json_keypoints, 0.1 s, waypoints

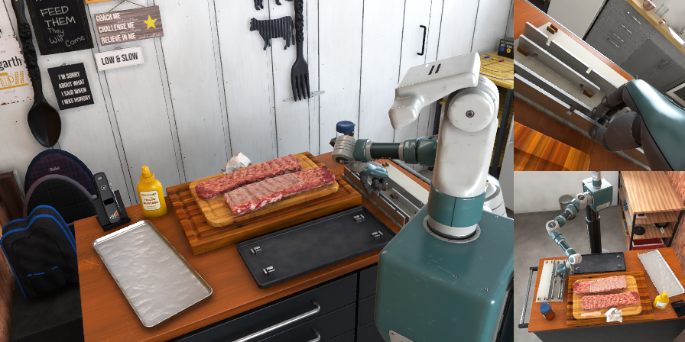R 475 -561 39, 1 -8 -100, -48 -88 7, 0, tips 15 39 124, 24 54 126, 7 54 126, -10 40 61, -21 39 56. Base. Camera -113 578 826, 61 -63 -48, -74 -67 -8
{"arm": {"points": [474.3, -551.1, 159.0, 480.1, -552.1, 38.7, 470.5, -569.6, 40.1], "thumb": [15.1, 38.7, 124.3], "index": [23.7, 53.6, 125.8], "middle": [6.6, 53.7, 125.5], "ring": [-9.6, 39.9, 61.3], "little": [-20.6, 39.3, 55.6]}, "base": [0.0, 0.0, 0.000]}

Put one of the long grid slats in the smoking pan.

{"arm": {"points": [473.9, -550.2, 198.9, 479.8, -551.3, 78.7, 470.2, -568.8, 80.0], "thumb": [17.1, 56.1, 118.2], "index": [21.8, 44.4, 121.5], "middle": [5.5, 44.4, 121.2], "ring": [-9.5, 40.7, 57.1], "little": [-20.6, 39.3, 52.5]}, "base": [0.1, 0.1, 0.000]}
